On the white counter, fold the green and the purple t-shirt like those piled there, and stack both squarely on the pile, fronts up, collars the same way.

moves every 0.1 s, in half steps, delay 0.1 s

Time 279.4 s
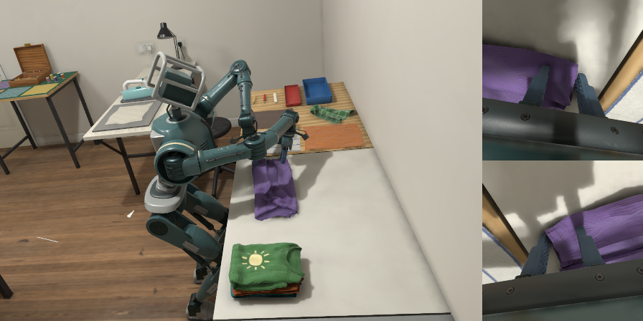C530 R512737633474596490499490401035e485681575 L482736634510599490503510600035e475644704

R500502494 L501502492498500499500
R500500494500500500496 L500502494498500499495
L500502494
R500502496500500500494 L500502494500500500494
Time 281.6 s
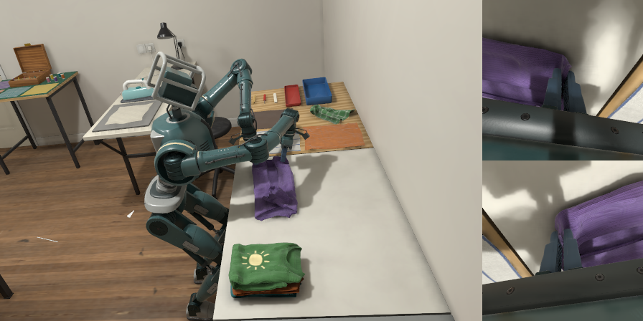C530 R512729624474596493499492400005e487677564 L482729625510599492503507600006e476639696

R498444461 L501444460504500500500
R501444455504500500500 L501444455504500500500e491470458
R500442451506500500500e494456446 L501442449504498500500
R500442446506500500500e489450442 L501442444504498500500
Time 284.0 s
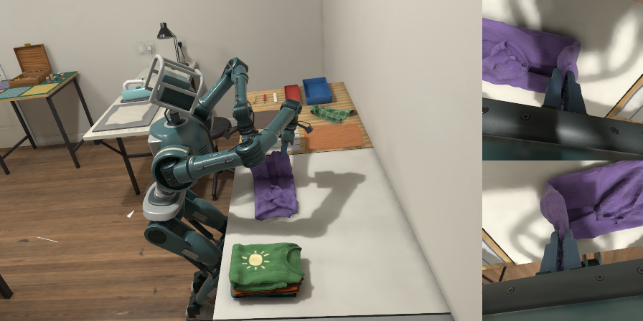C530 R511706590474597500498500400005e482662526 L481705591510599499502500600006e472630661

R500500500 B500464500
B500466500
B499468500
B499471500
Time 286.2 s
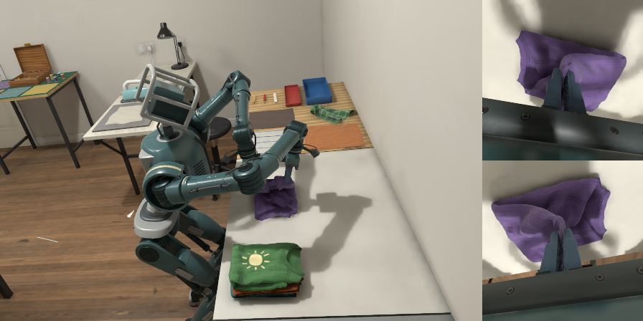C530 R512714555474596496498495400005e481666497 L482714556510599495503505600006e475635629

R504530478494500500500 L504532478492502499500
R504532478494500500500 L504532480494502500500
R504530480494500500500 L503530482494500500500e506512485
R503528482494498500500 L503528482494500500500e505510487
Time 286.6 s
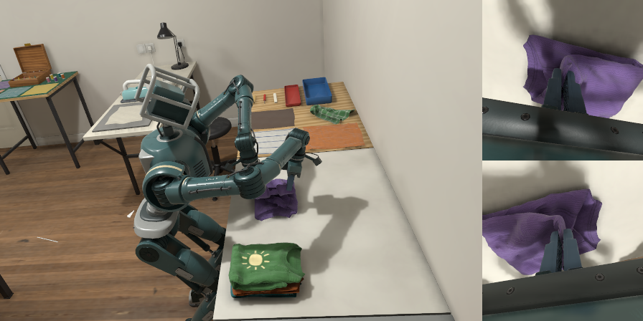C530 R512721550474596491498490400005e481669495 L482720551510599490504510599006e477638626

R501526486494498500500 L501526486494500500500e506512490
R501526487494500500500 L501526487493500501500e507512492
R500526489496500500500 L500524489493500501500
R500522489496500500500 L500522489494500500500
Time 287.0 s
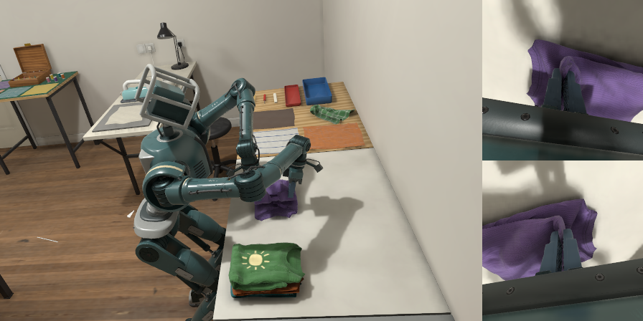C530 R513727547474596487499486401005e481671495 L483726548510598485503514599006e479640624

R501518492496500500500 L499518491
R500514494496500500500 L500514494498500499500
L501508496497500501500
hold
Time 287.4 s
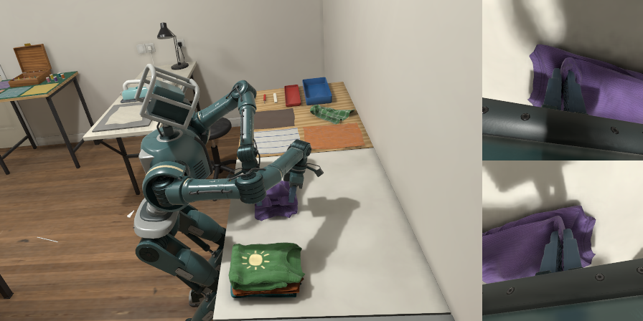C530 R513730545474595484499483401005e481672495 L483730546510598483503517599006e479642623

R500500500
hold
R500500500500500500510 L500500500500500500504
R501500498498500499505 L501500498
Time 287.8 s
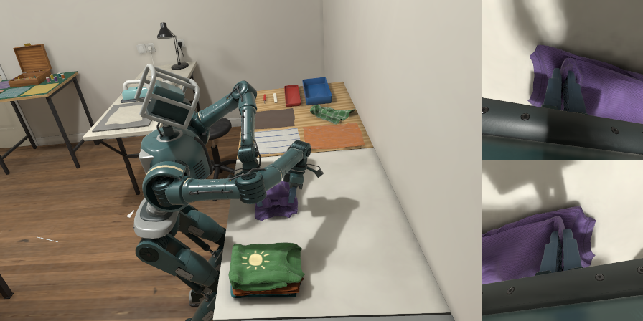C530 R513730545474595484499483401008e481672495 L483730546510598482503518598008e480642623

R500500496497500501512 L500500496498500499512
R499502491496498500500 L499500493496500499500
R499502491496498500517 L499502491494500500512
R500500489496500500500 L500502489
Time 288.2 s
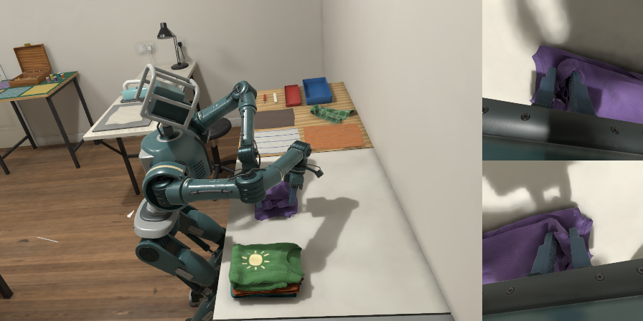C530 R513731544474595481500480402029e481672495 L483730545510597480504520598029e480643623

R501500487494500500500 L501500487494502500500
R498500482494500500500 L498500482494502500500
R498502478491498501500 L497500480491500501500
R500502472491498501500e495478496 L498500471491500501500
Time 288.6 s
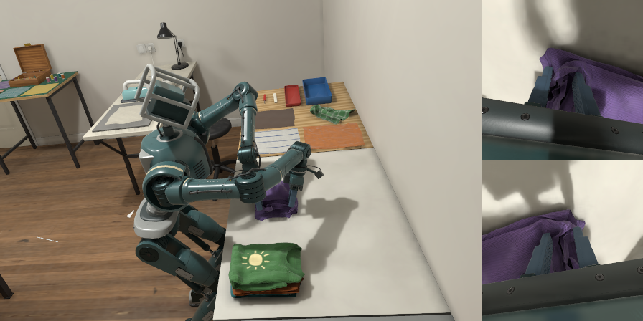C530 R512731540474593476501476403031e481671494 L483730541510596475504525597030e480644623

R500500468489498500500e493470495 L501500466489500500500
R500498463489500500500e493478491 L500502463489500500500
R498500461489500500500 L500502463489500500500
R500502463489498500500 L499500465489502500500
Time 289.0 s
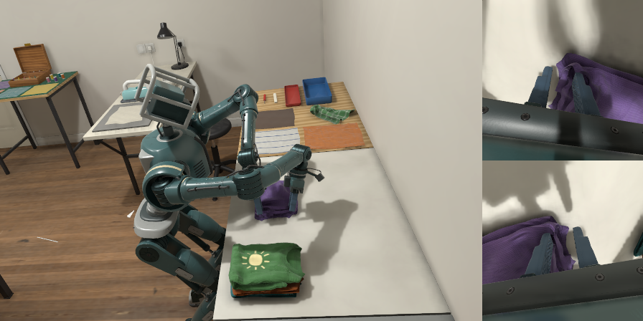C530 R512731533474591469501468405031e480667493 L482730534510594468504532595030e481646619

R499500470491498501500e494486493 L498498467489502500500
R500500478493500501500e496482500 L501500477
R500498485496500500506e497484501 L500498485496500500507
R500488494e496486499 L500488494
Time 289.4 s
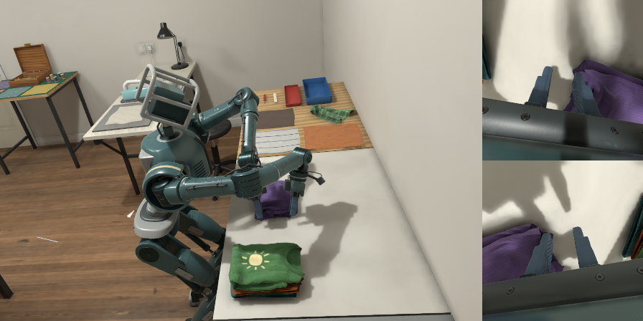C530 R512731528473589464502463407034e479664492 L482730529509592463505537593034e481648617

R500474500502500501510e494484498 L500474500500500500509
R499458504e492474499 L501458503503500499500
R501446503504500500506e488458502 L500448504504500500507
R500448504e488462502 L500448504504500500500
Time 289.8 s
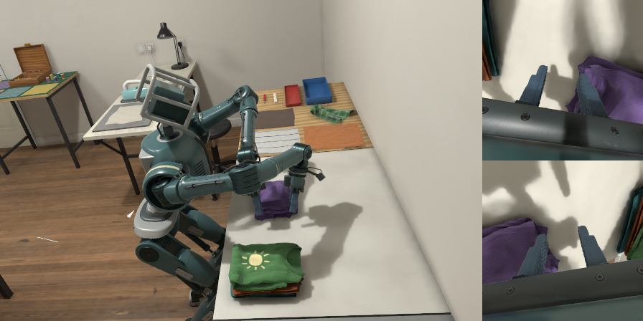C530 R512723528473590466502465406050e477658492 L482722529509593464505536593050e480644619

R500460504503500499500e491474501 L499458502
R499478502502500501500 L500478500502500501500
L500492500
hold
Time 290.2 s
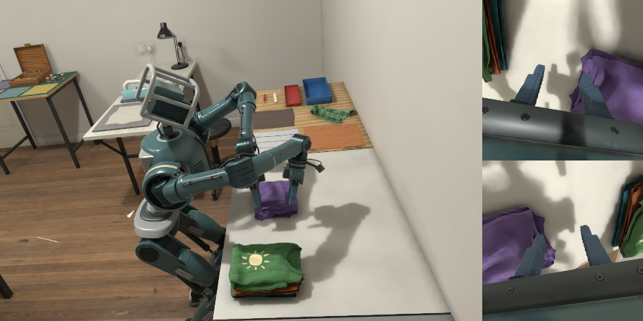C530 R512717528473591467502466406050e476655492 L482716529509593465505534594050e479642620

hold
R501500520503500499503 L501500520503500499503
R502498539504502500505 L502500539504498500505
R501498556506502500500 L503498557506498500500e494484541
R502498565506500500500 L502498565508500501500
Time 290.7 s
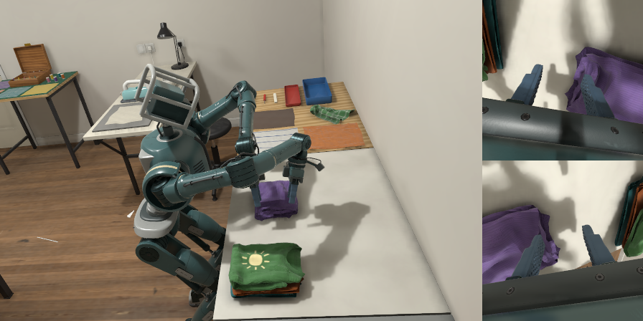C530 R512717534473591469501468405055e478655496 L482716534510594467504532595055e479641625

R503496574509500499500 L503496574509500499500
R502496581509502499505 L502496581509500499505
R502498581509502499500 L502498581509500499500
R503498579509500499500e508502555 L501498578510500502500e488490558
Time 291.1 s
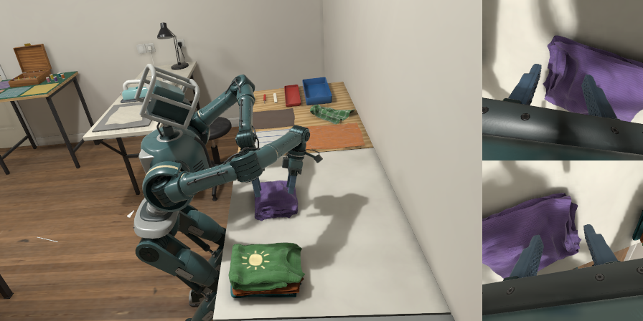C530 R513716550473593475501474403060e481657507 L483715550510596473504527596060e477638638

R502498572509500499500 L502498572508500501500
R502498565507502499500 L502500565506500500500
R502506559506502500500 L502506559506498500500
R501512552506500500503 L501512552506498500503
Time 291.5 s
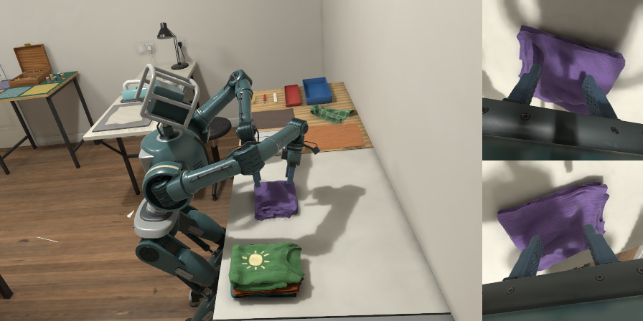C530 R514716565474594480500479402060e482658517 L484715565510597478504522598060e475638650

R500520549 L500520549506500500500
R502526548504500500500 L500526548504500500500e491504529
R502532544 L501532546504500500500
R502530539504500500500 L502530539504500500500
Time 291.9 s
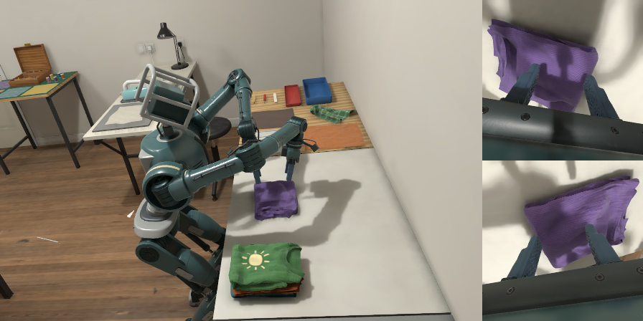C530 R514721575473595483500483402063e483663526 L484720576510598482504518598063e473639657

R500526532 L500526532
R501520524 L501520524502500501500
R501512513 L499512513
L500504504
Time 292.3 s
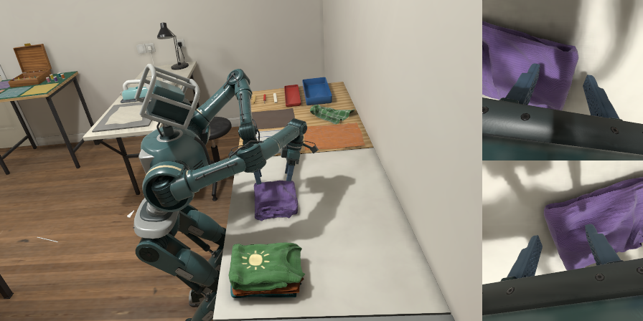C530 R514726581473595485500484401063e483666531 L484725582510598484504516599063e473641660

hold
hold
R500508496 L500508496
R499518493 L500516489500498500500
R499524491500498500500 L500524489500496500500
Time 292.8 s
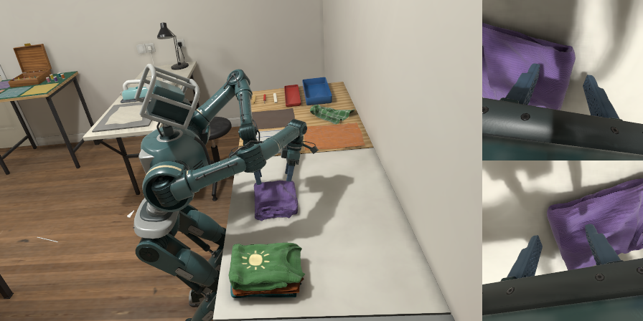C530 R514727581474595485500484401063e483667530 L484726582510598484504516599063e474642659

R501524492 L499524491
R500524496 L499524493
R499522497 L500520496
R501518498 L501518498
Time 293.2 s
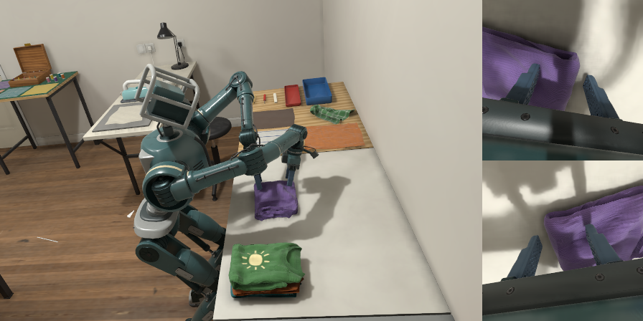C530 R514732580474595485501484401063e484669529 L484731580510598484502516599063e476643656

R500516500 L500518500
R500514500 L500516500
R500512500 L500510500
L500504500
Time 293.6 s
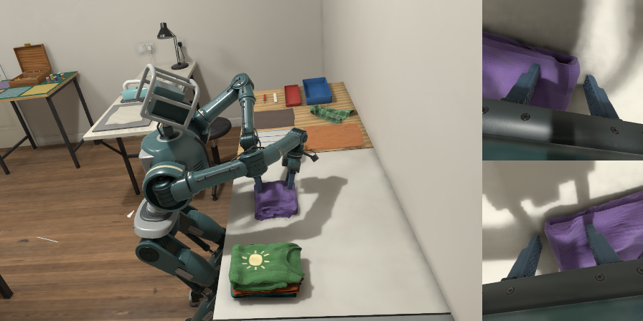C530 R514735580474595485501484401063e484671529 L484735580510598484502516599063e478645655

R500502500 L500502500
hold
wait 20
R500502500 L500502500
R500504500500500500495 L500504500500500500494
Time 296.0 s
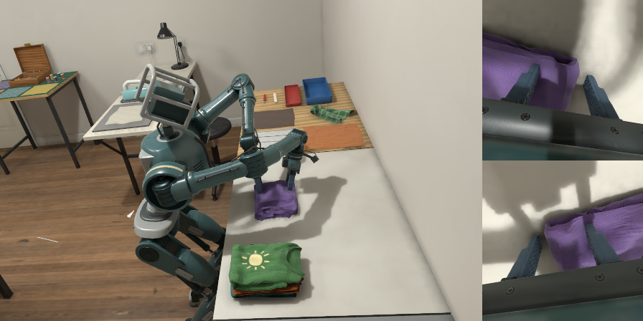C530 R514736580474595485501484401063e484671529 L484735580510598484502516599063e478645655

R500504500 L500504500
hold
L500502500
R500502500502500501495 L500502500502500501496
